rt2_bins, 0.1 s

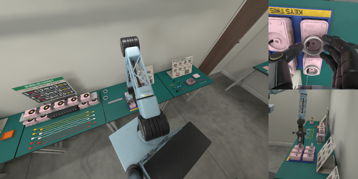R 513 -148 892, 0 0 -100, 22 98 0, 57, tips 0 -40 176, 30 32 177, 0 40 178, -30 33 177. Camera 1 161 1934, 50 -34 -80, -57 -82 0

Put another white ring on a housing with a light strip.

0 129 128 127 128 128 128 185 128 128 128 128 128 128 128 128 128 128 128 128
